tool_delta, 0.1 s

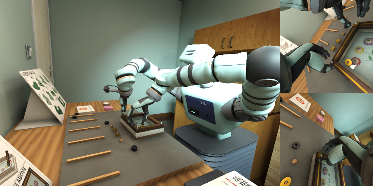R -74 224 665, 0 100 0, -1 0 100, 28, tips 13 19 104, 20 59 105, 5 60 105. L 4 223 524, 0 100 0, 98 0 19, 27, tips 13 -20 104, 20 -60 105, 5 -59 105. Base. Camera 1131, 1 19 98, 100 -5 0

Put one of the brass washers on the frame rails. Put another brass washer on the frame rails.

R500500491500500500501t500500500i500500500m500500500 L500500491500500500501t500500500i500500500m500500500 B500500500
